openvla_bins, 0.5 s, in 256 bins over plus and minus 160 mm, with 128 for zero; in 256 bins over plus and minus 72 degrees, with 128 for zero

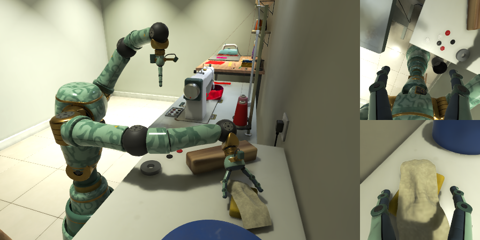R 161 184 552, 17 89 -43, -98 9 -20, 83, tips 0 -50 96, 0 49 96. L -73 -148 821, 0 92 40, 7 40 -91, 83, tips 0 50 96, 0 -49 97. Camera 1365, 0 -92 -40

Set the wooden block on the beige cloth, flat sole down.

128 118 123 128 128 128 255 128 128 128 128 128 128 128 128 128 128 128 128 255 128 128 128 128 128 128
